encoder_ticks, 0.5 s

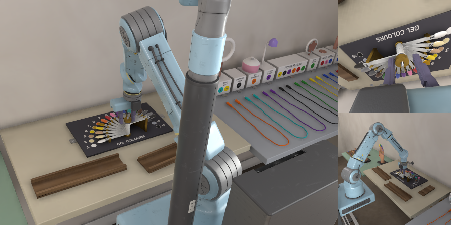R joints -16 41 -26 109 19 42 143, 548 -23 887, 1 1 -100, 7 100 1, 36. Torso joints 523. Base. Camera -444 513 1679, 68 -48 -56, -53 -84 8
1864,2513,1747,3292,2268,2530,3679,36,523,0,0,2048

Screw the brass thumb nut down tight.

1997,2498,1943,3257,2055,2506,3189,36,524,0,0,2048
